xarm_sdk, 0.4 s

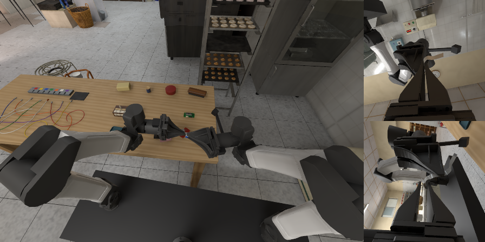R 309 29 184, -31 95 -3, 5 -1 -100, 13. L 327 56 159, 8 -100 -2, 98 8 17, 1. Camera 27 12 648, 59 10 -80, 16 -99 0
right.set_servo_cartesian([309.4, 28.9, 184.0, -91.6, -2.7, 18.4])
right.set_gripper_position(142)
left.set_servo_cartesian([327.2, 55.5, 158.5, 95.9, 80.0, 10.3])
left.set_gripper_position(15)

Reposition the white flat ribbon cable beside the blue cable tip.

right.set_servo_cartesian([303.0, 27.4, 181.0, -91.2, -1.3, 18.5])
left.set_servo_cartesian([330.0, 52.3, 159.0, 88.7, 66.9, 1.5])
left.set_gripper_position(0)
